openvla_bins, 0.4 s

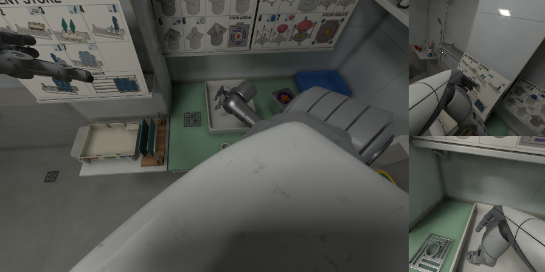R 64 -179 842, -44 46 77, 5 -85 53, 31, tips 13 18 134, 16 83 135, 7 47 80, -11 43 71. L -222 -114 226, 38 -36 85, 88 41 -22, 104, tips 9 10 133, 25 -112 135, 7 -113 135, -11 -113 131. Base. Camera 780, 0 -47 -88

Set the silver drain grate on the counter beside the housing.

57 152 149 134 113 90 77 128 128 128 128 128 128 128 128 128 128 128 128 128 128 128 128 128 128 255 128 128 128 128 128 128 128 128 128 128 128 128 128 128 128
